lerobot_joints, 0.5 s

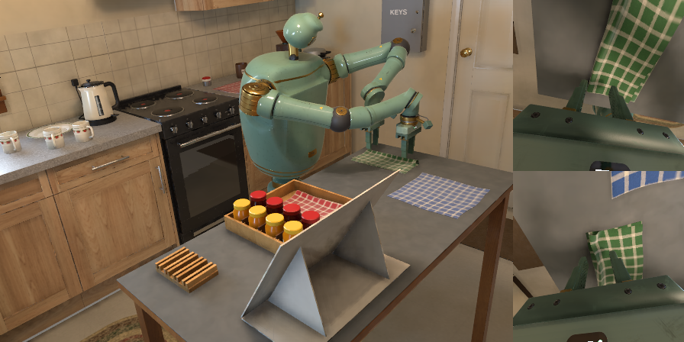R joints 80 -21 -68 47 99 -120 -72, 501 140 48, -1 1 -100, -8 -100 -1, 40. L joints 119 39 -125 136 105 -75 110, 340 164 48, 1 0 -100, -7 -100 0, 40. Torso joints 294. Base. Camera 1128 -1397 716, -62 67 -40, 76 65 -9
{"right_j1.pos": 80.5, "right_j2.pos": -20.8, "right_j3.pos": -68.5, "right_j4.pos": 47.4, "right_j5.pos": 99.5, "right_j6.pos": -120.3, "right_j7.pos": -71.5, "right_grip.pos": 36, "left_j1.pos": 119.4, "left_j2.pos": 39.4, "left_j3.pos": -125.4, "left_j4.pos": 136.3, "left_j5.pos": 105.4, "left_j6.pos": -75.0, "left_j7.pos": 110.3, "left_grip.pos": 37, "t1.pos": 294.3, "forward.pos": 0.0, "left.pos": 0.0, "turn_left.pos": 0.0}

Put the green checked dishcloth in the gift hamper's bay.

{"right_j1.pos": 80.0, "right_j2.pos": -22.5, "right_j3.pos": -68.9, "right_j4.pos": 45.5, "right_j5.pos": 98.0, "right_j6.pos": -118.8, "right_j7.pos": -72.8, "right_grip.pos": 33, "left_j1.pos": 118.3, "left_j2.pos": 41.0, "left_j3.pos": -126.2, "left_j4.pos": 135.0, "left_j5.pos": 104.2, "left_j6.pos": -74.8, "left_j7.pos": 107.9, "left_grip.pos": 33, "t1.pos": 294.3, "forward.pos": 0.0, "left.pos": 0.0, "turn_left.pos": 0.0}
